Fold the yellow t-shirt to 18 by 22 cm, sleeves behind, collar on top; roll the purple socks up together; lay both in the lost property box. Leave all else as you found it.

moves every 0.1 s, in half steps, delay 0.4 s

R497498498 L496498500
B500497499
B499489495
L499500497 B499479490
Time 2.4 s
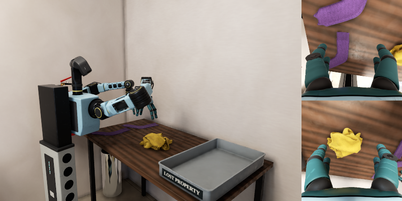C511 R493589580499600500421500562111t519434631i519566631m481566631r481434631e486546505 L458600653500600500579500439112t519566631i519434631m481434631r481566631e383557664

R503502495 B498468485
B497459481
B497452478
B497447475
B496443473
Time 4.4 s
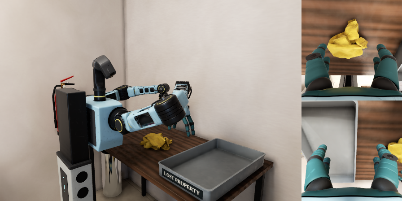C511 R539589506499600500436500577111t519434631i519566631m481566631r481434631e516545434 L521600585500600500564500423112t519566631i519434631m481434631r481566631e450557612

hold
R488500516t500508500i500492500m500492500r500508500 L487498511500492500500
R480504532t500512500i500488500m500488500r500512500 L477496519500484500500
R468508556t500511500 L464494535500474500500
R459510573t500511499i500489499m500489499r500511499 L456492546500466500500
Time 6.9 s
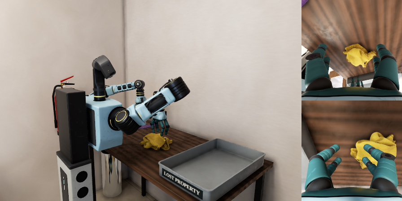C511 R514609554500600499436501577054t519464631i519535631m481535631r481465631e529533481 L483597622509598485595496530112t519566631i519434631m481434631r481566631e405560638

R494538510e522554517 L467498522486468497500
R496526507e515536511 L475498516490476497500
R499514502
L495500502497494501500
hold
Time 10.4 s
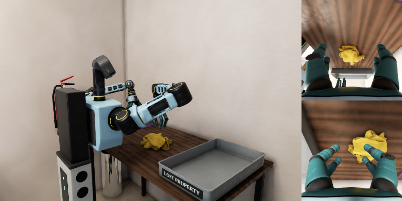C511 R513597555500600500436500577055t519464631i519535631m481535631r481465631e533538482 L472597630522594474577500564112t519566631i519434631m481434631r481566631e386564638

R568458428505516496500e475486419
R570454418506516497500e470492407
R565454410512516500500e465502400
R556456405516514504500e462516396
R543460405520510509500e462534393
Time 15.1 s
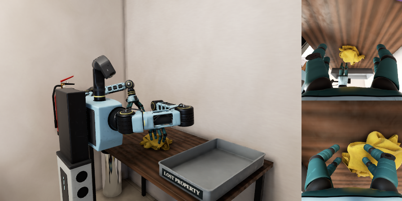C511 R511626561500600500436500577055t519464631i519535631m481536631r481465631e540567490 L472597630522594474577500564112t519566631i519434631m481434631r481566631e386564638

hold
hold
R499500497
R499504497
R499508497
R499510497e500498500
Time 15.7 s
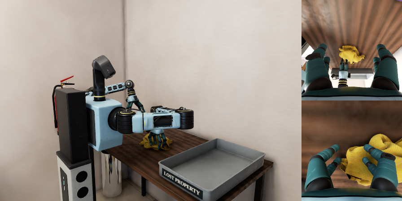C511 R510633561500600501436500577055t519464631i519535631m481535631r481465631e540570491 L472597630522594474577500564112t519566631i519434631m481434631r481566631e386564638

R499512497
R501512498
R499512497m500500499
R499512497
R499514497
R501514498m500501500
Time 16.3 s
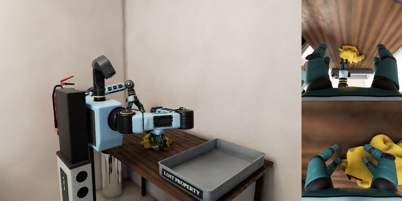C511 R510634561500600501436500577055t519464631i519535631m481535631r481465631e540570491 L472597630522594474577500564112t519566631i519434631m481434631r481566631e386564638

R501514498
R499500497
Rm500502501
hold
hold
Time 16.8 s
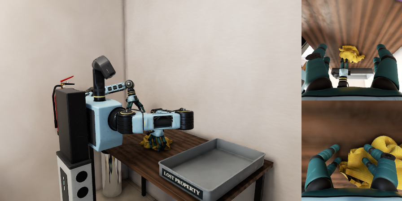C511 R510637561500600501436499577055t519464631i519536631m481535630r481465631e540571491 L472597630522594474577500564112t519566631i519434631m481434631r481566631e386564638

hold
hold
Rm500501501
Rt500502500i500498500m500499501r500502500
Rt500505500i500495500m500495501r500505500
hold
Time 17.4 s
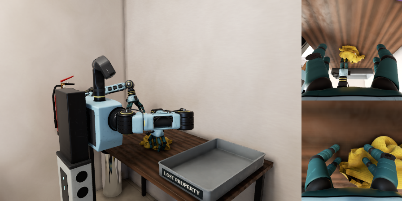C511 R510637561500600501436499577055t519464631i519535631m481535631r481465631e540571490 L472597630522594474577500564112t519566631i519434631m481434631r481566631e386564638

Rt500505500i500495500m500495500r500505500
Rt500505500i500495500m500495500r500505500
Rt500505500i500495500m500495500r500505500
R501500498t500506500i500494500m500495500r500506500
Rt500506500i500494500m500495500r500506500
Rt500506500i500494500m500495500r500506500
Rt500506500i500494500m500495500r500506500
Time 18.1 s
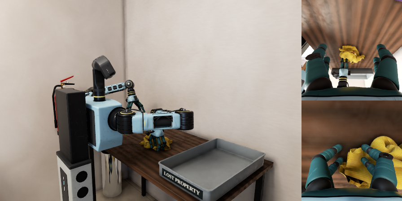C511 R510637561500600501436499576042t519471631i519529631m481531631r481471631e540571491 L472597630522594474577500564112t519566631i519434631m481434631r481566631e386564638

Rt500506500i500494500m500495500r500506500
Rt500506500i500494500m500494500r500506500
Rt500506500i500494500r500506500
Rt500506500i500494500m500494500r500506500
Rt500506500i500494500m500494500r500506500
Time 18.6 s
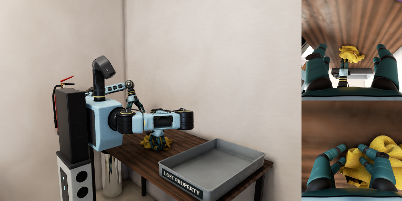C511 R510637561500600501436499576025t519480631i519521631m481527631r481479631e540571491 L472597630522594474577500564112t519566631i519434631m481434631r481566631e386564638

R499502497t500506500i500494500m500494500r500506500
Rt500506500i500494500m500494500r500506500
R499504497t500506500i500494500m500494500r500506500
Rt500506500i500494500m500494500r500506500
Rt500506499i500494499m500493499r500507499
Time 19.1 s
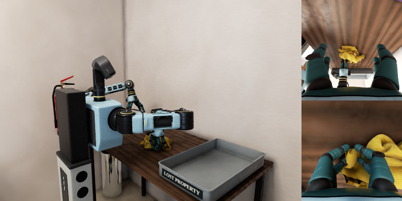C511 R510637561500600501436500576007t519489631i519513631m481522632r481487632e540571491 L472597630522594474577500564112t519566631i519434631m481434631r481566631e386564638

Ri500493499m500493499r500507499
Rt500505499i500492499m500497499r500507499
Rt500511495i500484492m500484494r500514493
Rt500522487i500468479m500468483r500530480
Rt500531477i500456462m500455469r500540464
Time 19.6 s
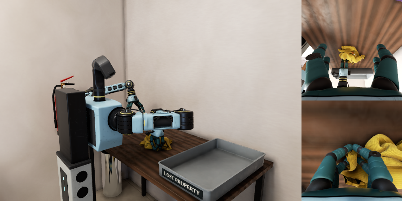C511 R510637561500600501436499576000t519496632i519508632m481518632r481493632e540571491 L472597630522594474577500564112t519566631i519434631m481434631r481566631e386564638

Rt500531477i500456462m500456468r500540464
hold
R499504497
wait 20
R501490498
R501478498
R501462498497502501500
R500448500r500539464
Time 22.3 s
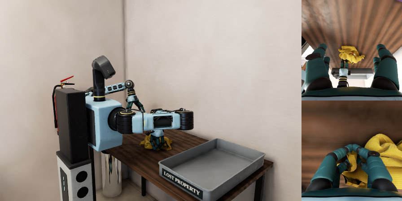C511 R510637561500600501436500577000t519498631i519507633m481515631r481497631e540571491 L472597630522594474577500564112t519566631i519434631m481434631r481566631e386564638

R500440500
R501436503
R501436503
R502436504
R502436504499500502500
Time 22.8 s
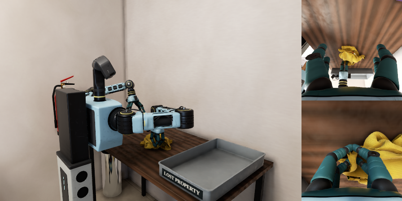C511 R511630561500600500436500577000t519498631i519507633m481515631r481497631e540569491 L472597630522594474577500564112t519566631i519434631m481434631r481566631e386564638

R502436505e495470509
R502436508e494468510
R502436508
R504436509
R504436509
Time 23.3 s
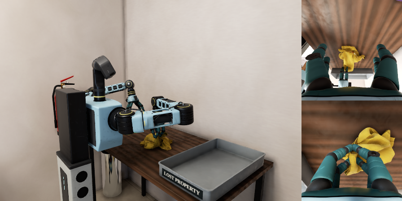C511 R511616562500600500436500577000t519498631i519507633m481515631r481497631e540564491 L472597630522594474577500564112t519566631i519434631m481434631r481566631e386564638

R503438511
R503438511
R505438512
R504438514
R504438514
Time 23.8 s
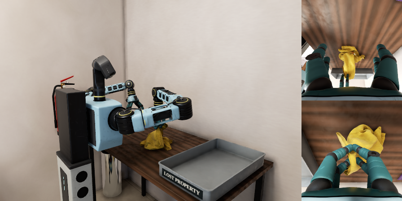C511 R512602565499600499436500577000t519498631i519507633m481515631r481497631e538558493 L472597630522594474577500564112t519566631i519434631m481434631r481566631e386564638

R504440514e485470519
R503452511
R502464508
R501480503
hold
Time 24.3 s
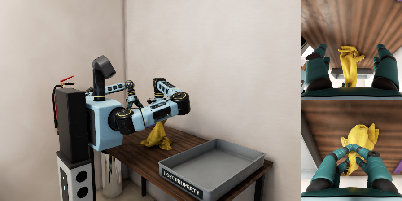C511 R513589568499600499436500577000t519498631i519507633m481515631r481497631e536552497 L472597630522594474577500564112t519566631i519434631m481434631r481566631e386564638

hold
hold
hold
hold
hold
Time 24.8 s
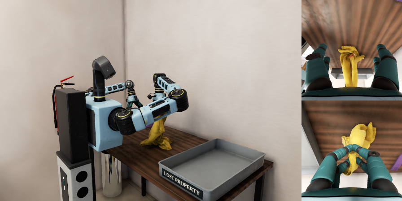C511 R513583570499600499436500577000t519498631i519507633m481515631r481497631e534549499 L472597630522594474577500564112t519566631i519434631m481434631r481566631e386564638

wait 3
R499496497 L499498497
R499490497e499492502 L499492497e502492501
R499482497e499482502 L499482497e502482501
R499470497e502470501 L499468497e502470501
R499460497e502460501 L499458497e502458501
R499448497e499450502 L499448497e503448499
R499440497e498448503 L499440497e504448500
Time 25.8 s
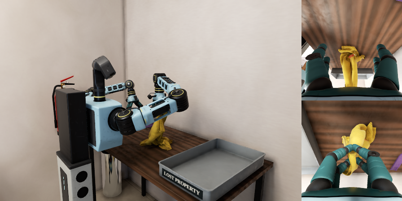C511 R513582570499600499436500577000t519498631i519507633m481515631r481497631e534548499 L472597630522594474577500564112t519566631i519434631m481434631r481566631e386564638

R499436497e498446503 L499436497e506446501
R499436497e499444502 L499436497e504446500
R499442497e499446502 L499442497e504444500
R500446496e499448502 L499446497e504448500
R500450496e500452500 L499450497e503450499
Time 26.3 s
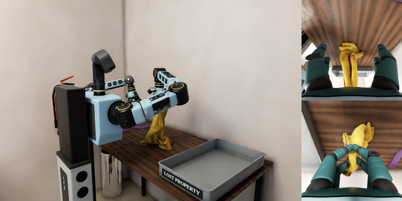C511 R513573570499600499436500577000t519498631i519507633m481515631r481497631e534539499 L472588631522594474577500564112t519566631i519434631m481434631r481566631e386555638

R500452496e500454500 L499452497e502452501
R499452497e501454503 L499452497e502454501
R499450497e501450503 L499450497e502450501
R499446497e499446502 L498446496e502446501
R499448497e499448502 L498448496e503448499
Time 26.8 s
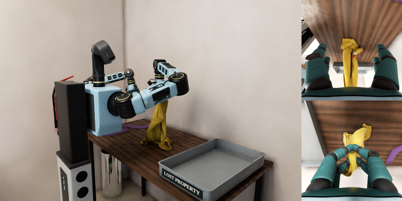C511 R513561570499600499436500577000t519498631i519507633m481515631r481497631e534527500 L472575631522594474577500564112t519566631i519434631m481434631r481566631e386543638

R499450497e499452502 L500450496e504452500
R499454497e501454503 L500452496e504454500
R499448497e501450503 L499448497e504450500
R499446497e502448501 L499446497e502446501
R498440496e499444502 L499442497e504444500
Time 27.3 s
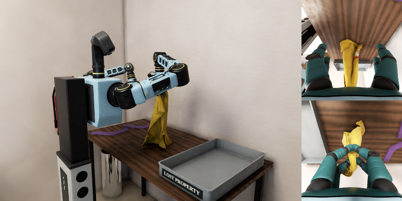C511 R513550570499600499436500577000t519498631i519507633m481515631r481497631e534516500 L472564631522594474577500564112t519566631i519434631m481434631r481566631e386532638

R498446495e499448502 L499444497e504446500
R500450496e499452502 L499450497e504450500
R500454496e501456503 L499454497e503454499
R499452497e501454503 L499452497e503454502
R499452497e501450503 L499450497e502450501
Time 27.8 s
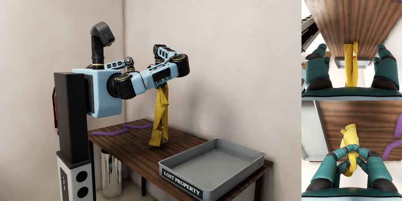C511 R513538570499600499436500577000t519498631i519507633m481515631r481497631e534505500 L472553631522594474577500564112t519566631i519434631m481434631r481566631e386521638

R499454497e502450501 L498454495e502448501
R499464497e502458501 L498464495e500456500
R498476496e502472501 L499476497e501470498
L499486497
R499494497
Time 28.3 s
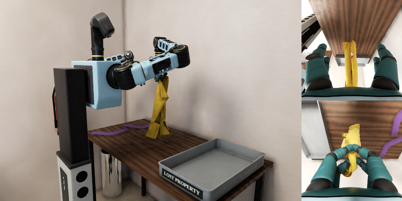C511 R513528570499600499436500577000t519498631i519507633m481515631r481497631e534494500 L472542631522594474577500564112t519566631i519434631m481434631r481566631e386510638

hold
hold
hold
hold
hold
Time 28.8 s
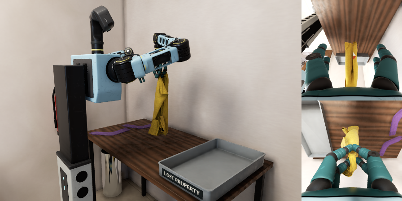C511 R513523570499600499436500577000t519498631i519507633m481515631r481497631e534488499 L472537631522594474577500564112t519566631i519434631m481434631r481566631e385504638

hold
hold
hold
hold
hold
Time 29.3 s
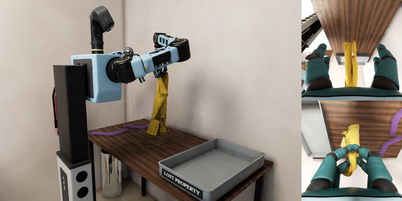C511 R513523570499600499436500577000t519498631i519507633m481515631r481497631e534488499 L472537630522594474577500564112t519566631i519434631m481434631r481566631e385504638

hold
hold
hold
hold
hold
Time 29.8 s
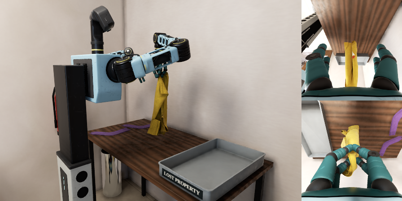C511 R513523570499600499436500577000t519498631i519507633m481515631r481497631e534488499 L472537631522594474577500564112t519566631i519434631m481434631r481566631e385504638

hold
hold
hold
hold
hold
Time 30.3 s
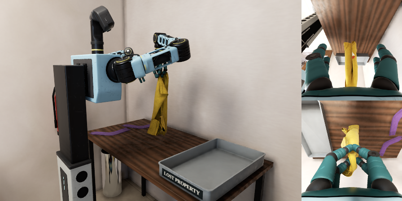C511 R513523570499600499436500577000t519498631i519507633m481515631r481497631e534488499 L472537631522594474577500564112t519566631i519434631m481434631r481566631e385504638

hold
hold
hold
hold
hold
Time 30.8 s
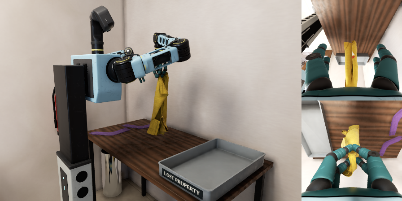C511 R513523570499600499436500577000t519498631i519507633m481515631r481497631e534488499 L472537631522594474577500564112t519566631i519434631m481434631r481566631e385504638

hold
hold
hold
hold
hold
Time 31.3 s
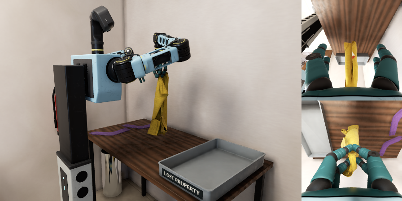C511 R513523570499600499436500577000t519498631i519507633m481515631r481497631e534488499 L472537631522594474577500564112t519566631i519434631m481434631r481566631e385504638

hold
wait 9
R502498501501494498500
R506498510502488497500
R509500521503480495500
R513500530502474492500
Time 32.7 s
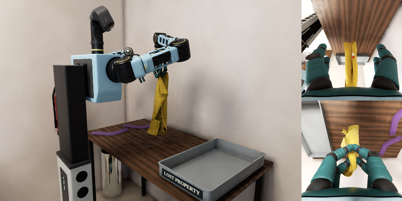C511 R513523570499600499436500577000t519498631i519507633m481515631r481497631e534488499 L472537631522594474577500564112t519566631i519434631m481434631r481566631e385504638

R515500534503470490500
R517500535503470490500
R517500535505470491500
R518500533505468491500
R518500533505468491500
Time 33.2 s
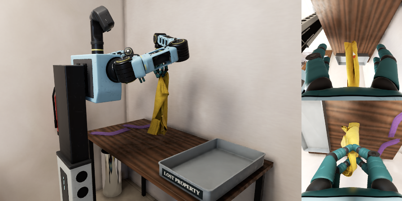C511 R515523575503600500427502568000t519498631i519507633m481515631r481497631e533488502 L472537630522594474577500564112t519566631i519434631m481434631r481566631e386504638

R518500533503468490500
R518500533503470490500
R520502534503470490500
R520502534505468491500
R520502534505468491500
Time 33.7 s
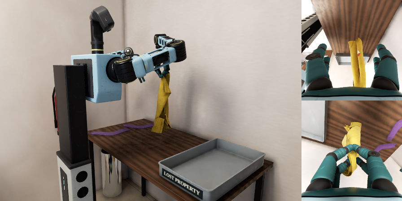C511 R519523583508600504413505549000t519498631i519507633m481515631r481497631e531489508 L472537631522594474577500564112t519566631i519434631m481434631r481566631e385504638

R521502532505468491500
R521502532504470489500e487498518
R522504533504470489500e487498518
R522502533504470489500
R523504532502470488500
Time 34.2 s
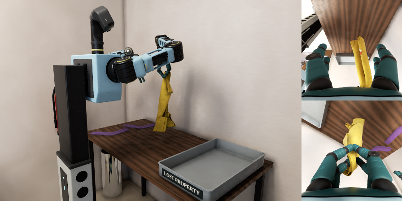C511 R524524592513599508404510528000t519498631i519507633m481515631r481497631e528489513 L472537631522594474577500564112t519566631i519434631m481434631r481566631e385504638

R523506532501470487500
R523510532502470485500
R523512532500472484500
R523514532501472482500
R525516533501472482500
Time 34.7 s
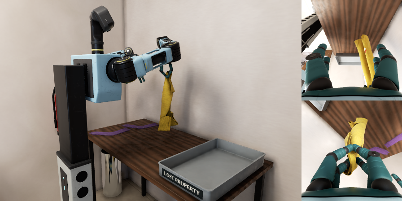C511 R529525600518597514402517506000t519498631i519507633m481515631r481497631e526489517 L472537631522594474577500564112t519566631i519434631m481434631r481566631e385504638

R525518533503472483500
R525522533500472484500
R525524533500472484500
R527526534500470484500
R528526532503470483500
